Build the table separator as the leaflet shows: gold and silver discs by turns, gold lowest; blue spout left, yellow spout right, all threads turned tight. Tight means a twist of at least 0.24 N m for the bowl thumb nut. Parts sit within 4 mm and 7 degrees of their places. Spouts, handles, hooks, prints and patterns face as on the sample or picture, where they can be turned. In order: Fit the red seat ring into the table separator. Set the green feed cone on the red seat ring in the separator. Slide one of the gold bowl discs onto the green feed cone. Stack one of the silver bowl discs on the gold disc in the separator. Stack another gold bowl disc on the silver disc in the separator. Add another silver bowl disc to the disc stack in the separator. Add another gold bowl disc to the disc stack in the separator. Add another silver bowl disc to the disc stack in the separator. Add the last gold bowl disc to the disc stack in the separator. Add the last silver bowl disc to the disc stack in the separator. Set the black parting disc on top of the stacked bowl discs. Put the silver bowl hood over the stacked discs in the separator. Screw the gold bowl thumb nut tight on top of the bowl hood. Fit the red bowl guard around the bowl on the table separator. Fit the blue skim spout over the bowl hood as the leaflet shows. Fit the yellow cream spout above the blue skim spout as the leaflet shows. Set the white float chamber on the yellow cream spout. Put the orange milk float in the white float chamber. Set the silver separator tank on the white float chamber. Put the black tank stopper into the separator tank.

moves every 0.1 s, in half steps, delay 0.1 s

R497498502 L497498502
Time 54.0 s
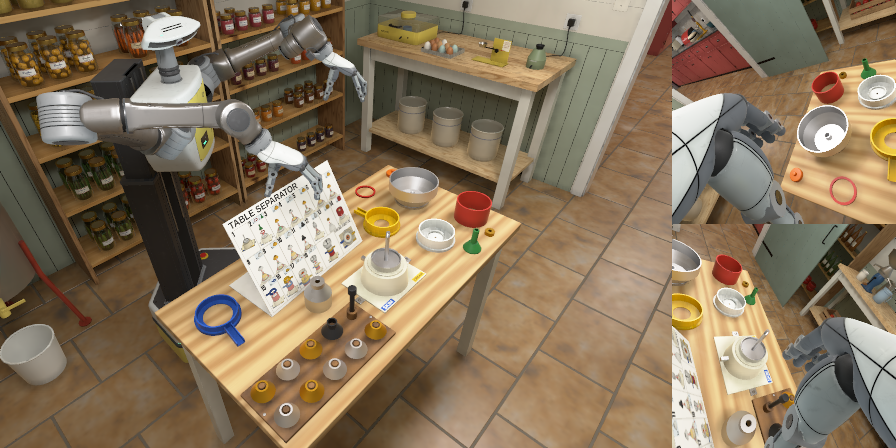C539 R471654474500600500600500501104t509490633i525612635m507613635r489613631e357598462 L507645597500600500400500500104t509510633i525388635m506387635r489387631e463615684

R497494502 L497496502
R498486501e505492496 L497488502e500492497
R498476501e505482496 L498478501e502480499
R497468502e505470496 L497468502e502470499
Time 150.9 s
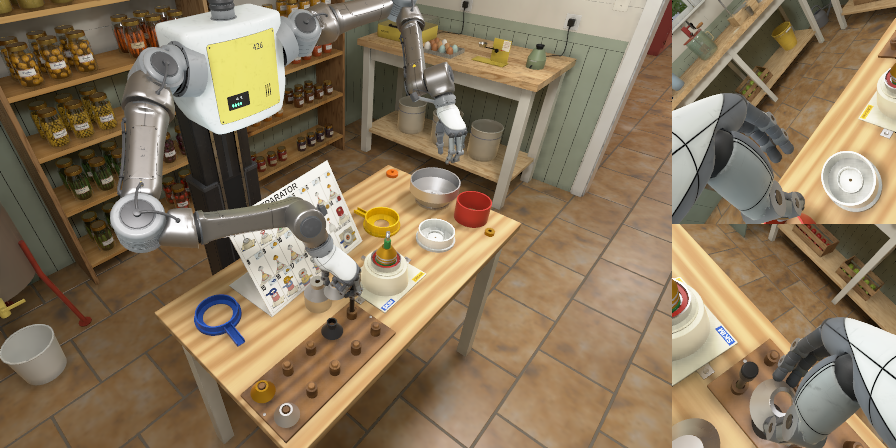C539 R502701442484597520589523461040t514521634i526575635m507579635r489545564e401639426 L585671545501600500464500593043t514479634i526420635m507420635r489456571e554582645

R560458573503498498500
R560456573
R560458573500500497500
R560460573
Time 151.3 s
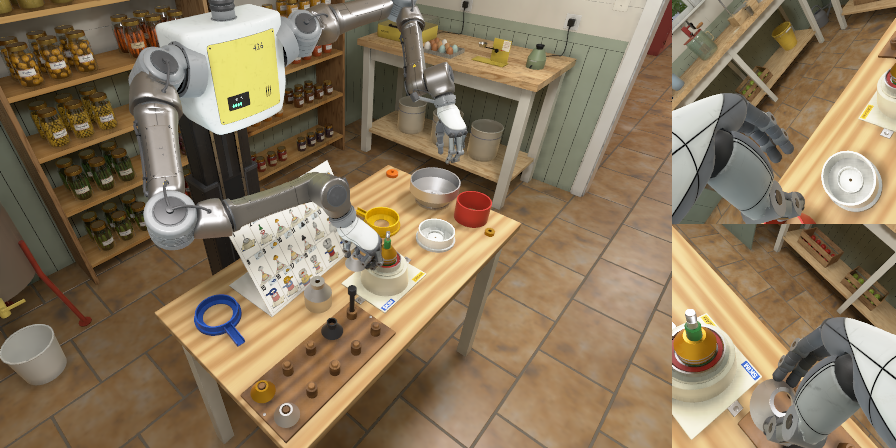C539 R516692458486597521590522461040t514521634i526575635m507579635r489545564e417640430 L585671545501600500464500593043t514479634i526420635m507420635r489456571e554582645

R563464573500500497500e583494529
R563468573e581492533
R559484571502500496500e573500539
R550500563
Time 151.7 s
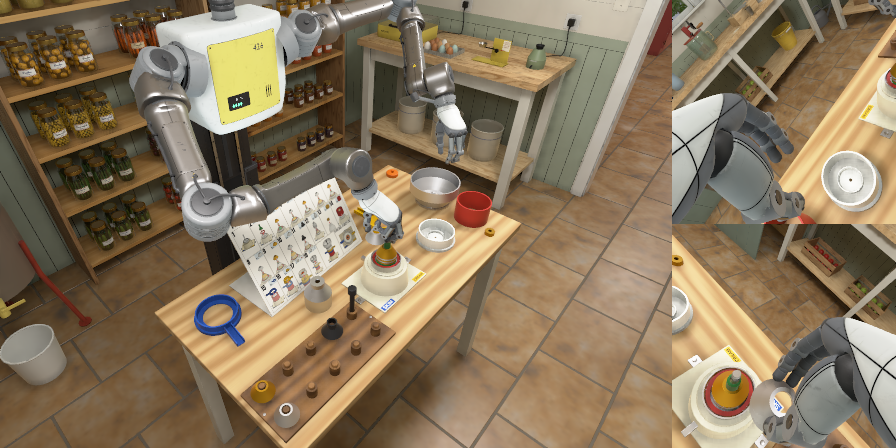C539 R530685474487597521590521461040t514521634i526575635m507579635r489545564e434639437 L585671545501600500464500593043t514479634i526420635m507420635r489456571e554582645

R529514541
R510520517500500497500
R500514503
R496504498502500499500
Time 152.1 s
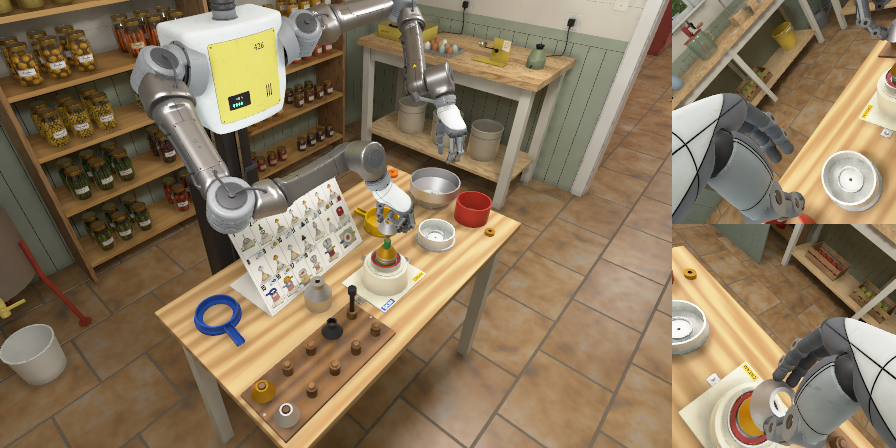C539 R537688482488597522590520461040t514521634i526575635m507579635r489545564e438642442 L585671545501600500464500593043t514479634i526420635m507420635r489456571e554582645

hold
hold
R498500504496500501500
R498508504492500503500
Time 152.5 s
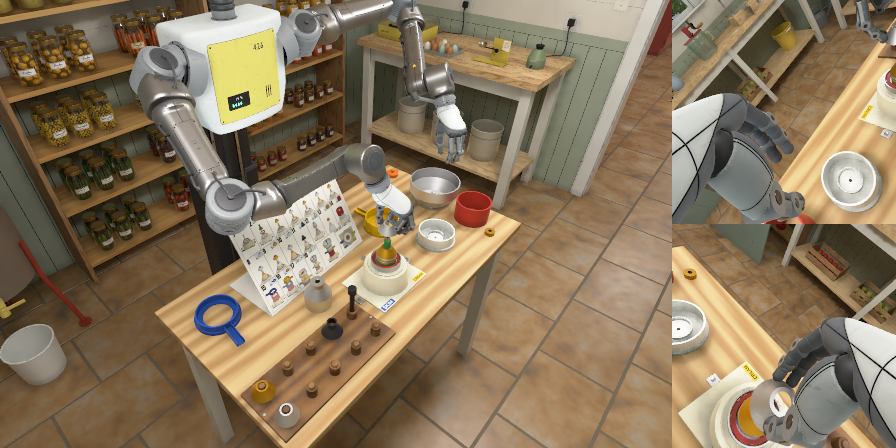C539 R537688482488597522590520461040t514521634i526575635m507579635r489545564e439642442 L585671545501600500464500593043t514479634i526420635m507420635r489456571e554582645

R498526504494500505500
R497544502495500504500
R496554501
R497554500
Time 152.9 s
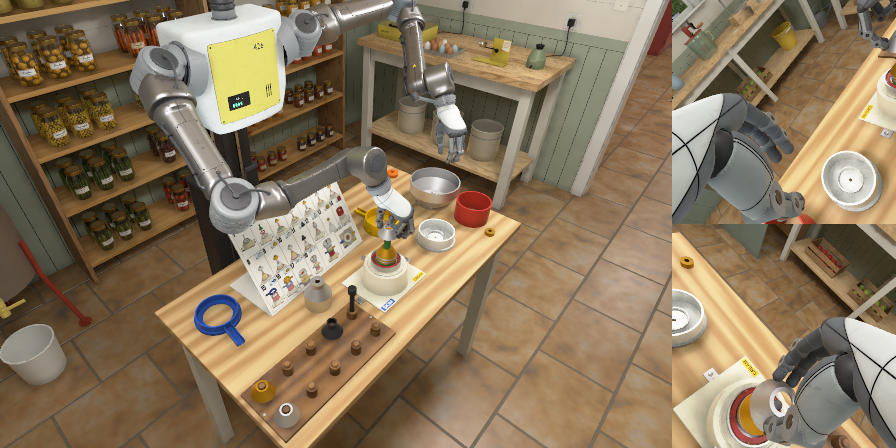C539 R537696482485597518590521461040t514521634i526575635m507579635r489545564e439645445 L585671545501600500464500593043t514479634i526420635m507420635r489456571e554582645

R498542501
R497532500
R497526500
R496526501e502506506
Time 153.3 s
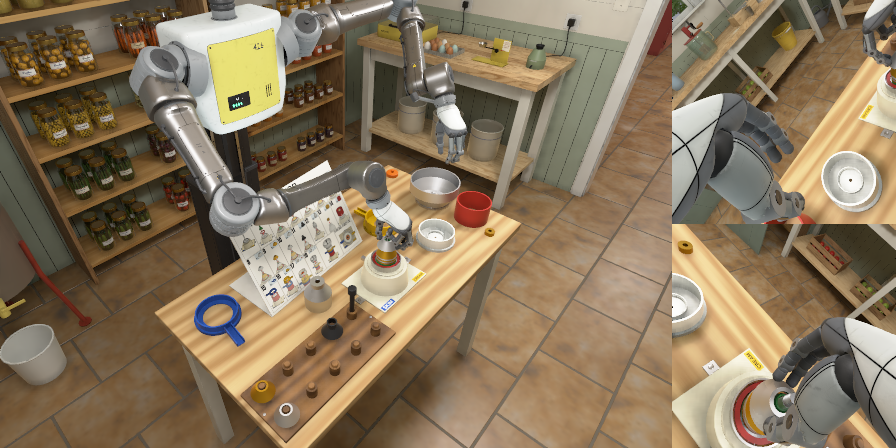C539 R537705482485597518590521461040t514521634i526575635m507579635r489545564e438649448 L585671545501600500464500593043t514479634i526420635m507420635r489456571e554582645

R496520501
R497514500t501505500
R498508501t500502500i500499500m500499500
Rt500499500i500501500m500501500
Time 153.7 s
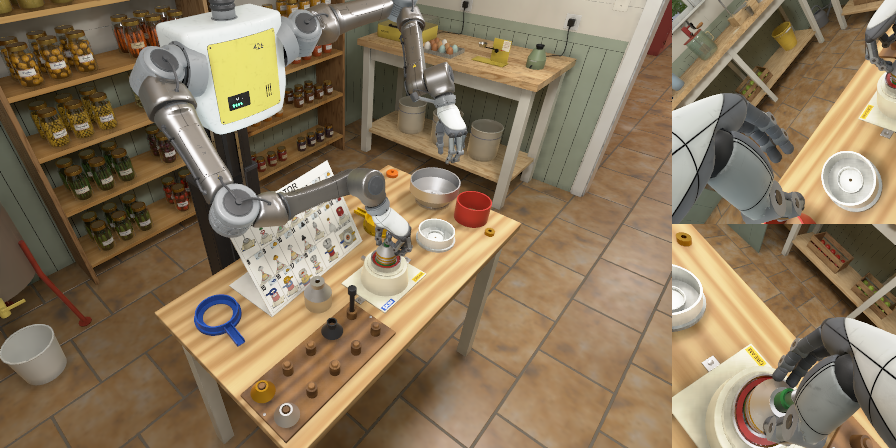C539 R537710482486597518590521461040t514521634i526575635m507579635r489545564e438649448 L585671545501600500464500593043t514479634i526420635m507420635r489456571e554582645

R497500500
Rt500499500i500502500m500501500
Rt500499500m500502500
Rt500497500i500503500m500504500
Rt499495500i500508500m500507500r500499502
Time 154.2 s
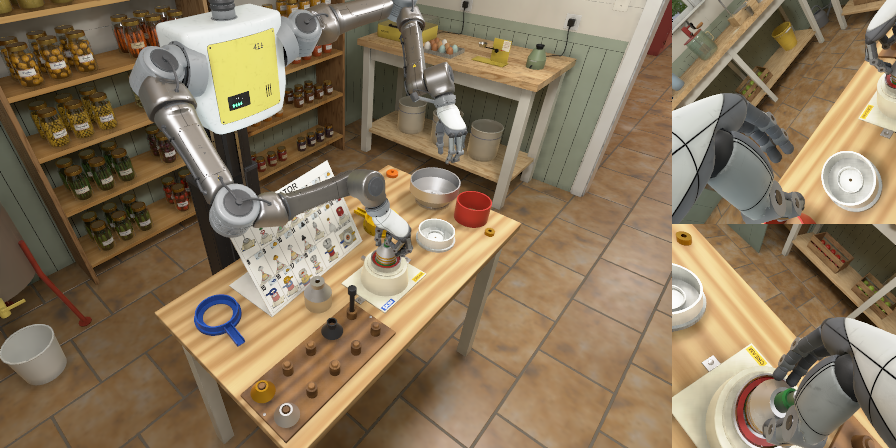C539 R537710482486597518590520461044t513519634i526577635m507581636r489545564e438650448 L585671545501600500464500593043t514479634i526420635m507420635r489456571e554582645

Ri500508500m500504500r500499505
Rt500499500r500499506
R494498499t500501500r500500505
Rr500500503
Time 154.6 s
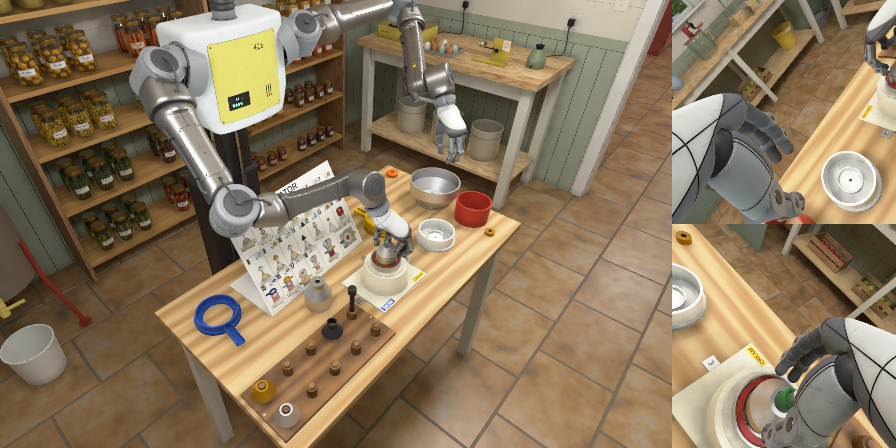C539 R537710482486597518590520461054t513515634i526585635m507586636r489543569e438650448 L585671545501600500464500593043t514479634i526420635m507420635r489456571e554582645

hold
hold
R498484501
R497470500
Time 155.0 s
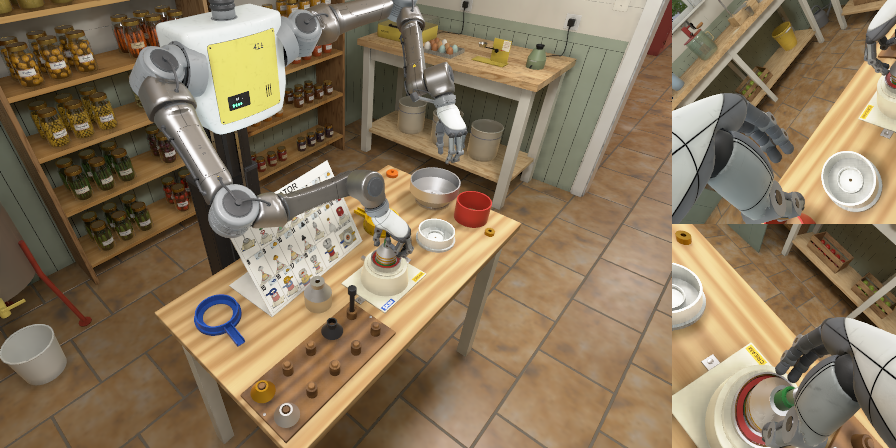C539 R536710482486597518590521461054t513516634i526585635m507586636r489544571e438649448 L585671545501600500464500593043t514479634i526420635m507420635r489456571e554582645

R492452496500498500500
R486440488500496500500t500499500i500502500m500501500
R467442465500492503500
R446452443500490503500e455462444
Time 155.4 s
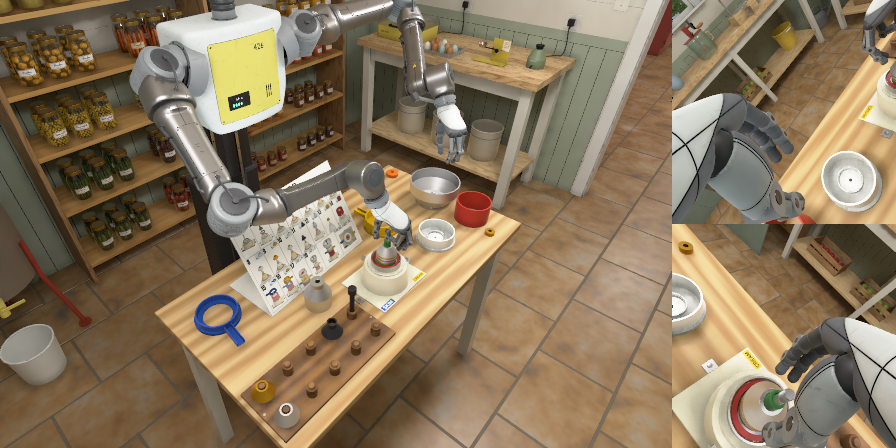C539 R535699480485597517590520462054t513515634i526586635m507586636r489544571e436644442 L585671545500600500464500593043t514479634i526420635m507420635r489456571e554582645

R433474428501490502500t500499500
R427496422501490502500
R425512421501492502500
R428518421500494500500
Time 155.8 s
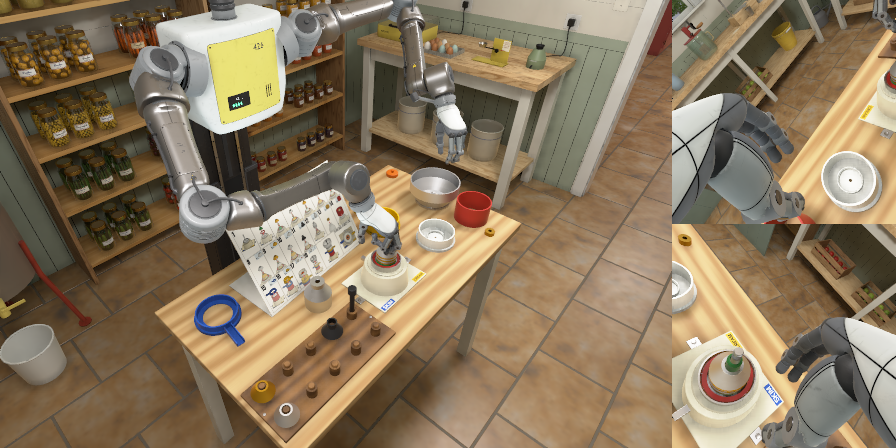C539 R521695464483597516593521469056t513515634i526587635m507587636r489544571e419640431 L584671545501600500464500593043t514479634i526420635m507420635r489456571e554582645

R428522424500494503500e425482468
R428524424500494503500e427478471
R428524424501492502500
R428522424500492500500
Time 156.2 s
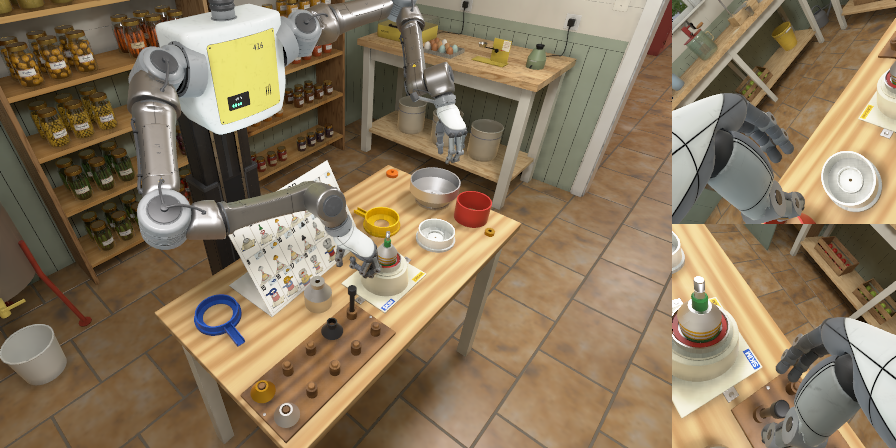C539 R505700447482597515594522474056t513515634i526587635m507587636r489544571e402636424 L585671545500600500464500593043t514479634i526420635m507420635r489456571e554582645

R427524422500494500500
R429524423501494502500
R429524423500494503500
R429524423498494501500
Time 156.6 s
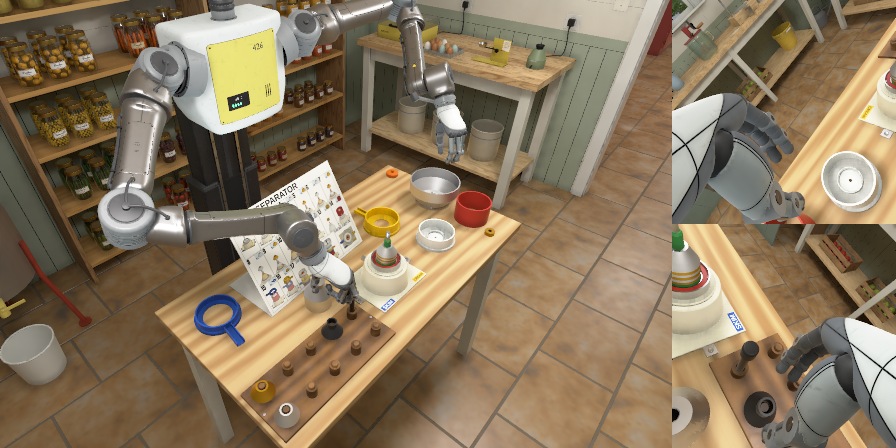C539 R490706430480597514595523479056t513515634i526587635m507587636r489544571e388631421 L584671545501600500464500593043t514479634i526420635m507420635r489456571e554582645

R428524424500492500500
R428522424500492500500e460470492
R428522424500494500500e468472493
R428524424498496501500e476480495
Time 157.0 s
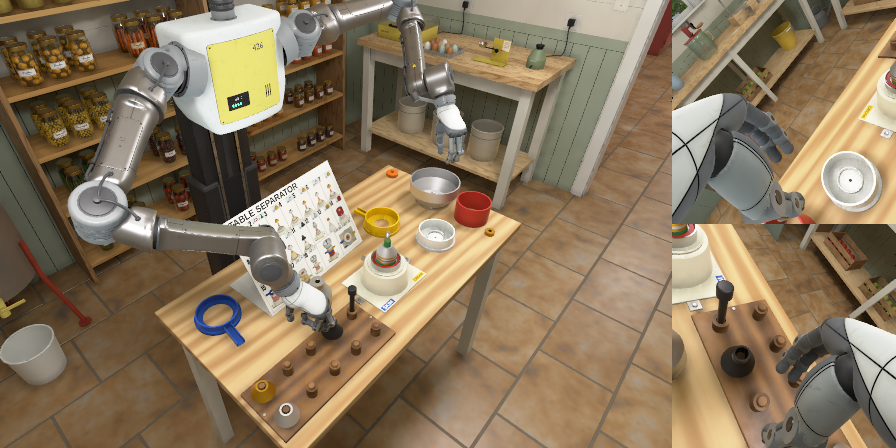C539 R475711413479597513596523484056t513515634i526587635m507587636r489544571e378626420 L584671545501600500464500593043t514479634i526420635m507420635r489456571e554582645

R429528425498496501500
R432530426500494500500
R435532431501494502500
R445532441500494503500
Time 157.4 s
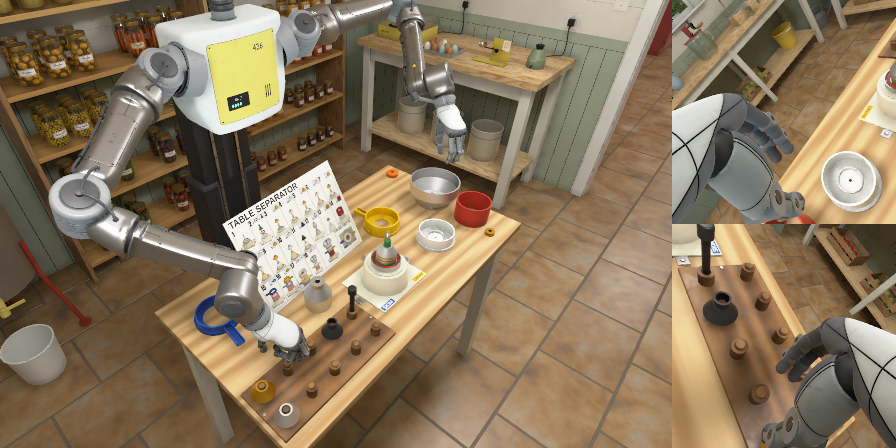C539 R460718396478597512597523488056t513515634i526587635m507587636r489544571e373623420 L584671545501600500464500593043t514479634i526420635m507420635r489456571e554582645

R465528461498492501500
R482522481498494501500
R491512494
hold
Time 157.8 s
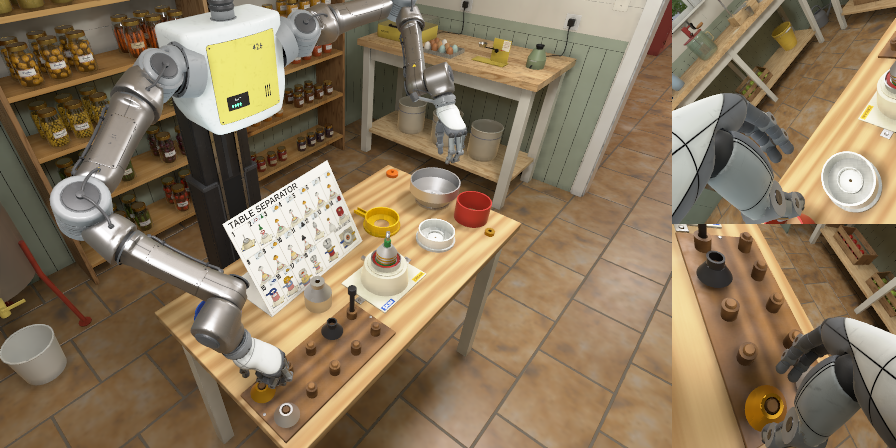C539 R454724388477597511597524492056t513515634i526587635m507587636r489544571e374625420 L584671545501600500464500593043t514479634i526420635m507420635r489456571e554582645

hold
hold
R498500501
hold
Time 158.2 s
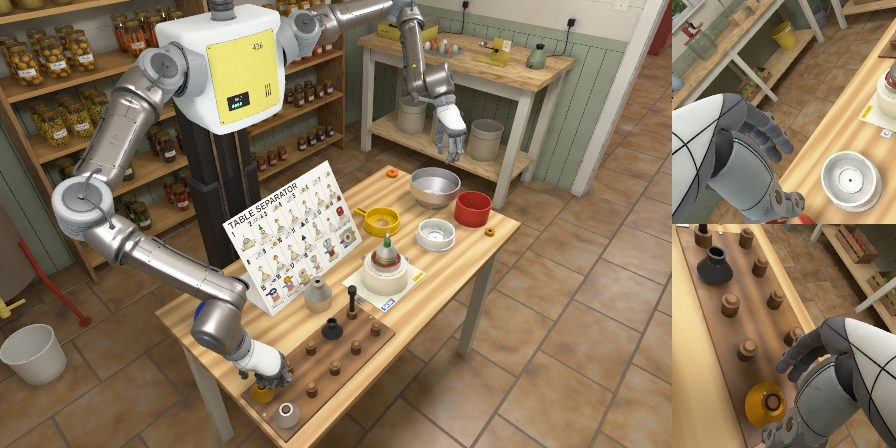C539 R453724388477597511597524492056t513515634i526587635m507587636r489544571e374625420 L584671545501600500464500593043t514479634i526420635m507420635r489456571e554582645

R498504501
R500514500500498500500
R501526502
R503538500
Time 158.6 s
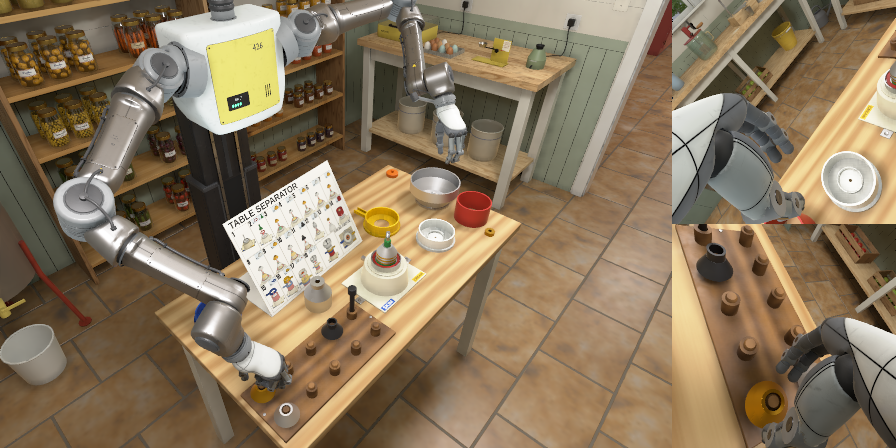C539 R454727388476597511597524493056t513515634i526587635m507587636r489544571e376628421 L584671545501600500464500593043t514479634i526420635m507420635r489456571e554582645

R500538500499498498500
R501528502
R500514500t501504500i500496500m500496500
R498506501t501505500i500495500m500495500
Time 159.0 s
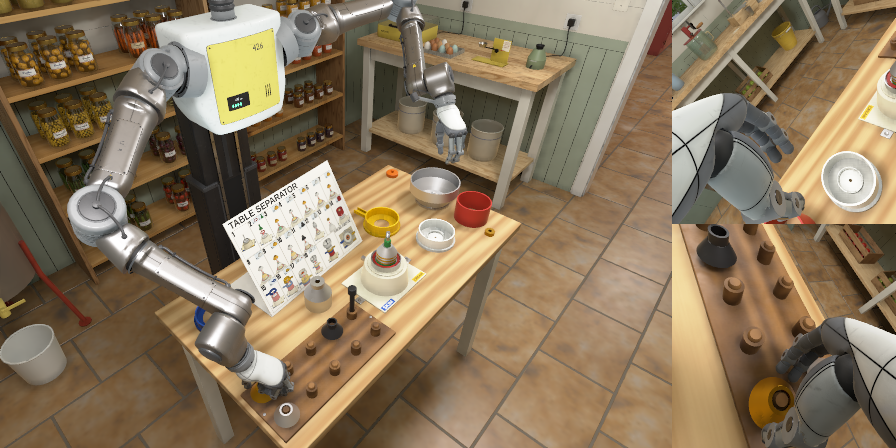C539 R454734388477597510597524494056t513515634i526587635m507587636r489544571e379632422 L584671545501600500464500593043t514479634i526420635m507420635r489456571e554582645

Rt501505500i500495500m500495500
Rt501504500i500495500m500495500
Rt500499500i500495500m500499500
Rt500499500i500495500
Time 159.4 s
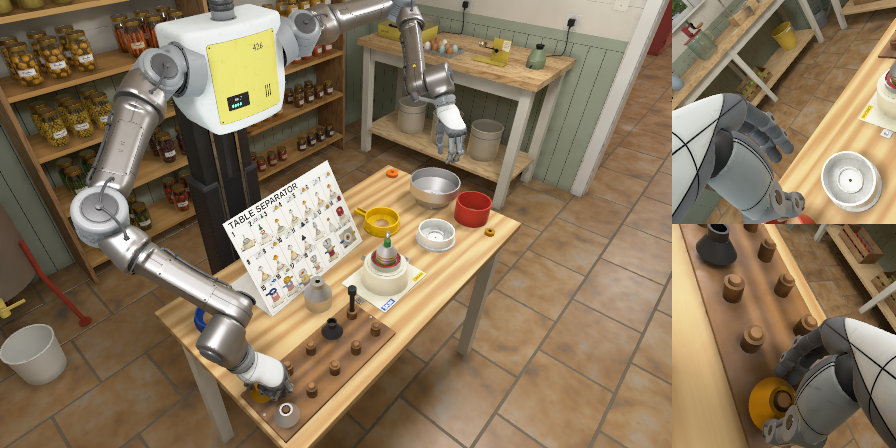C539 R454735388477597510597524494046t513519634i526580635m507582636r489544571e379632423 L584671545501600500464500593043t514479634i526420635m507420635r489456571e554582645

Ri500495500
Ri500495500
Rt500503500i499500500m500498500
Rt501508499i499499500m500496499r500500498
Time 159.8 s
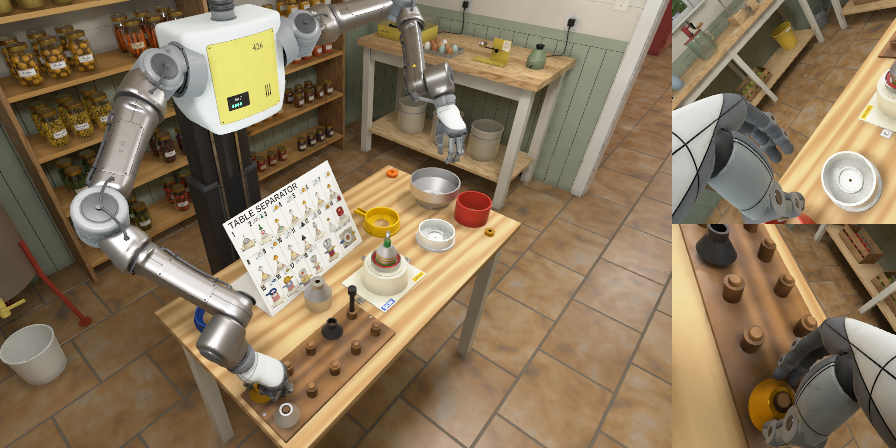C539 R454735388477597510597524494045t513517634i526576636m507582636r489544571e379632423 L584671545501600500464500593043t514479634i526420635m507420635r489456571e554582645

Rt501508499r500500497
Rt501508499i500497499m500497499r500500497
Rt500506499i500496499r500500497
R498494501t500506499r500500497
